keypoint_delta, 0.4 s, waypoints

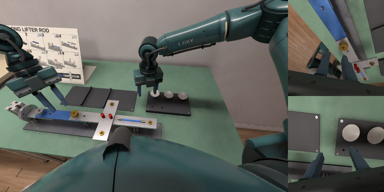R 15 387 347, -1 100 0, 98 1 22, 62. L -294 313 221, 26 92 -29, 75 0 66, 28. Base. Head -10 50. Camera 485, 0 77 64, 100 0 0

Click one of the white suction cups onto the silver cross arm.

R539525539500501512503500488 L526518494531486512551486495 B500500500
